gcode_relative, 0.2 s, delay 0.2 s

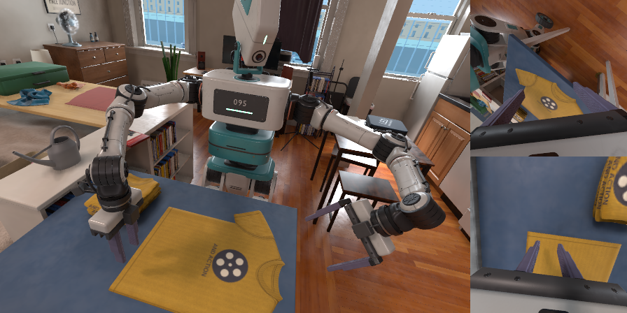R 619 -169 882, 0 0 -100, -100 -1 0, 46. L 452 340 921, -16 -57 -80, 66 55 -52, 128. Base. Camera 951 171 1442, -84 -18 -51, -26 96 9

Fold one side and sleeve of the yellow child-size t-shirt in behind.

T2 G91 G1 X24.4 Y-31.0 Z-15.8 A4.0 B-3.4 C-8.1 S128.0
